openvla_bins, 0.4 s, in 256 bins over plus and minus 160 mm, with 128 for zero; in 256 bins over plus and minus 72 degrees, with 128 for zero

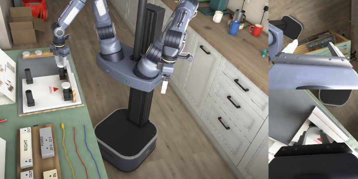R -457 -166 1557, -10 77 63, 89 35 -29, 46. L 135 -31 1145, -10 77 63, -12 62 -78, 110. Base. Camera 1879, 9 -77 -63

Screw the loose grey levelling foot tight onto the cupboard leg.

128 128 128 128 128 128 141 128 128 128 128 128 128 255 128 128 128
